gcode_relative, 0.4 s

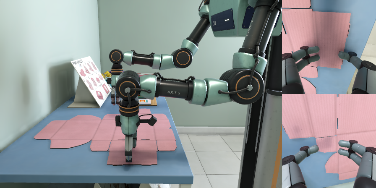R 560 -138 66, 0 14 -99, 1 99 14, 46, tips 0 -33 130, 12 30 131, -12 30 131. L 474 250 21, 0 -14 -99, 1 99 -14, 44, tips 0 31 130, 12 -30 130, -12 -30 130. Base. Camera 434 872 373, 1 -97 -24, -100 -1 0

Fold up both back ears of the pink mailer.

T1 G91 G1 X-28.7 Y-36.7 Z-13.7 A0.0 B0.1 C0.5 S44.3
T1 M100 (thumb) 0.0 2.9 0.2
T1 M100 (index) 0.0 0.2 -0.3
T1 M100 (middle) 0.0 0.2 -0.3
T2 G91 G1 X-2.6 Y7.0 Z0.6
